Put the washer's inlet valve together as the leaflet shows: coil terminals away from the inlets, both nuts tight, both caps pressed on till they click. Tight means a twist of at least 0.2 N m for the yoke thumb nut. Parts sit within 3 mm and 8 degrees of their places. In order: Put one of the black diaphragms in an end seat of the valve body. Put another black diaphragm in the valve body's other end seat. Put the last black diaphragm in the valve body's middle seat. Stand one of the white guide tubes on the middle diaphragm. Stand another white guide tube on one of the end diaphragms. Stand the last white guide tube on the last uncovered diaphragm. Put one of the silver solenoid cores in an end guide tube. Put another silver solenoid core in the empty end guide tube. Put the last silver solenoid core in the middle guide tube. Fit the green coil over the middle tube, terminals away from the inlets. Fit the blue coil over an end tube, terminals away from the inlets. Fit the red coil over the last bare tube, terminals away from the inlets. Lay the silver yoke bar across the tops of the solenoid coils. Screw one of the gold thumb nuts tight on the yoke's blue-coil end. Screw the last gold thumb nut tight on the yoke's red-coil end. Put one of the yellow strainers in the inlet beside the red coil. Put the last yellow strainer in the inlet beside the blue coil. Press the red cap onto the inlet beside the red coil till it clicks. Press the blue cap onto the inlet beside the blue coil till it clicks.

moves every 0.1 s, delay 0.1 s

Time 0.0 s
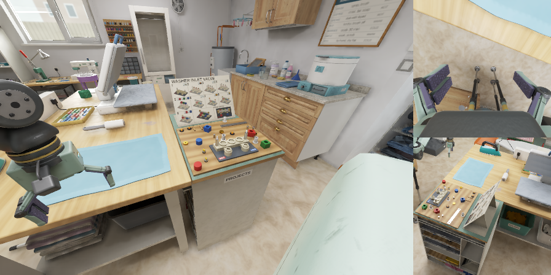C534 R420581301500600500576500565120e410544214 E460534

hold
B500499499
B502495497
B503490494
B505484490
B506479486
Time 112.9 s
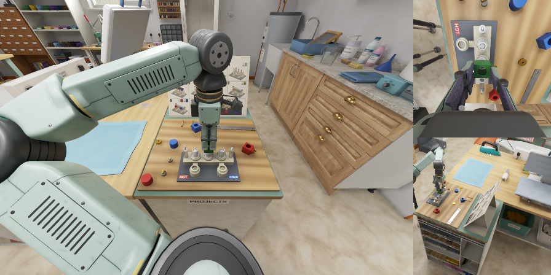C543 R499579331500600500500500600033e425540284 E500543

R500502500
R500503500
R500504500
R500504500
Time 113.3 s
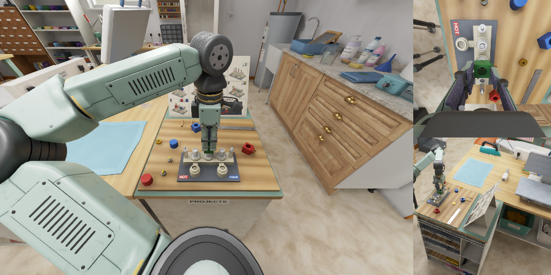C543 R499580331500600500500500600033e424541284 E500543

R499503500
R499502500
hold
hold
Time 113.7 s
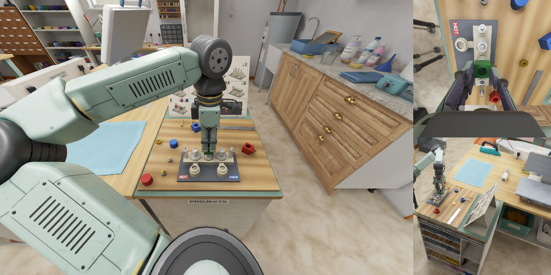C543 R498581331500600500500500600033e424541284 E500543

hold
R500504500
R500508500e499500498
R500510500
R501509500
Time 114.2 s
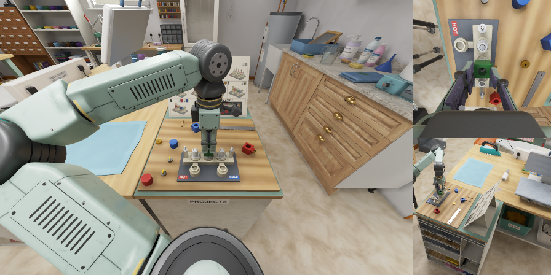C543 R498584331500600500500500600033e424542284 E500543

R500508500
R500506500
R500504500
R500503500500500500510
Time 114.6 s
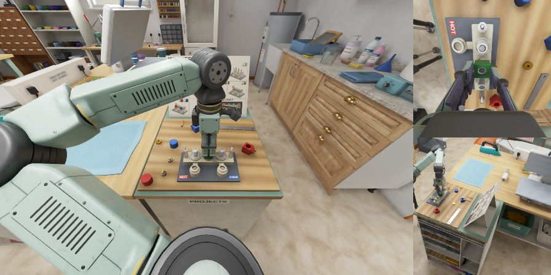C543 R499587331500600500500500600033e423543284 E500543

hold
hold
hold
hold
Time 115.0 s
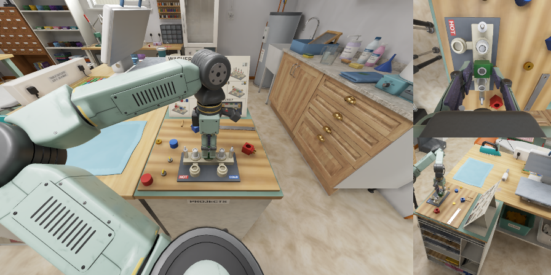C543 R498587331500600500500500600044e423543284 E500543

hold
R499490503500499500500
R497480509500496500507
R493481525500490500500
R488490540500484500500
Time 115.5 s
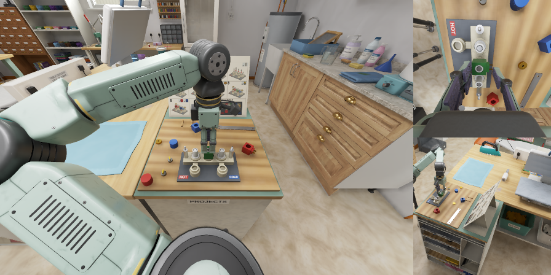C543 R497581336500600500493500600050e425540285 E500543

R486499548500481500500e509503519
R485505550501481500500e507513525
R485510549501481500500
R485513550501481500500
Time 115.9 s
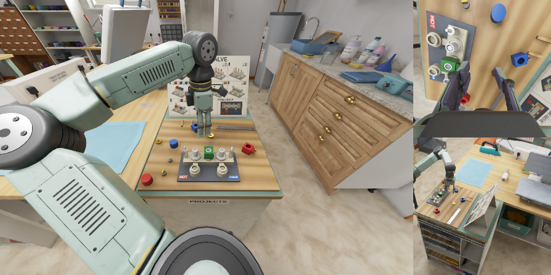C543 R491583356501600499466501594051e429543294 E500543

R486515547501482500500
R488516541501484501500
R490517533501486501500
R493515525501490500500
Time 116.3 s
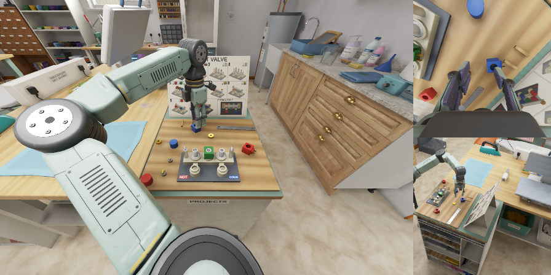C543 R486589373500600499445501583051e434545302 E500543

R495512515501494500500
R497509508
R499505503501499500500
R500502501
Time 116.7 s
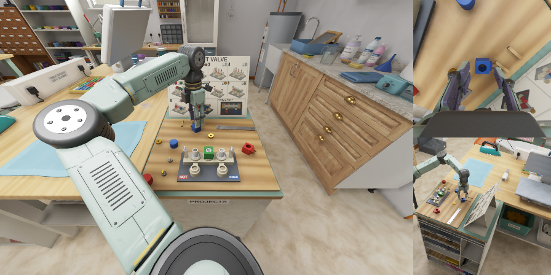C543 R484593378501600500440501580051e434547304 E500543

hold
hold
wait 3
R500503500
R500505499
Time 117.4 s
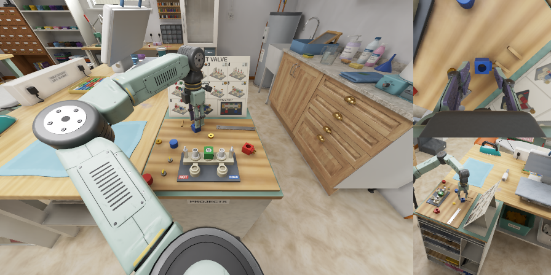C543 R484594378501600500440500580051e434547304 E500543

R500508499
R500509500
R500507500
R500504500
